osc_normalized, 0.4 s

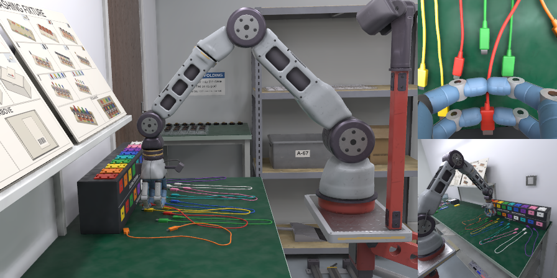R 844 -9 35, 0 0 -100, 8 100 0, 0, tips 18 -6 131, 18 6 131, -18 13 130, -18 -14 130. Base. Camera 656 1373 476, 2 -99 -17, -100 -1 -2

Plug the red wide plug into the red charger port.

[0.020, 0.082, 0.023, -0.001, -0.005, 0.082, 1.00, 0.000, 0.000, 0.000, 0.000, 0.000, 0.000, 0.000, 0.000, 0.000, 0.000, 0.000, 0.000, 0.000, 0.000, 0.000]
